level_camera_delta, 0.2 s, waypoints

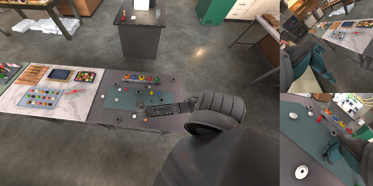R -8 797 279, 0 100 0, -5 0 100, 10, tips 15 34 124, 24 57 125, 6 60 125, -10 40 63. L -487 382 -119, 0 100 0, 86 0 -50, 96, tips 15 12 123, 21 -106 124, 4 -106 125, -13 -107 122. Base. Head -60 62. Camera 819, 0 88 47, 100 0 0

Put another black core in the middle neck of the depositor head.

R501483515500503500490t502511497i499495498m500496498r500500498 L500500500 B500500500 E500500
